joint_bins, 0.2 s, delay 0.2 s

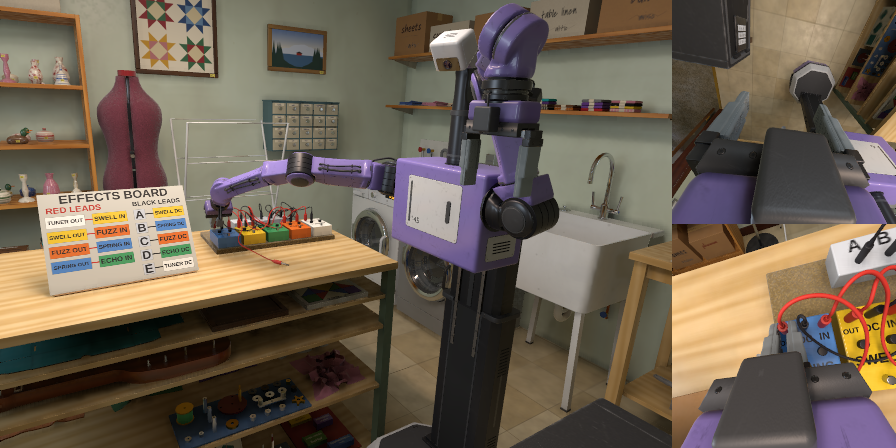R joints 98 25 -55 47 31 -42 65, 482 -799 954, -4 -68 -73, -100 6 -1, 13. L joints 170 -20 -47 93 59 -115 -6, 382 397 1303, 0 0 -100, 0 -100 0, 94. Torso joints 774. Base. Camera 947 855 1413, -50 -82 -26, -86 51 3

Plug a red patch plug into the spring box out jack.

117 127 121 115 133 111 155 1 128 128 128 128 128 128 128 255 128 128 128 128
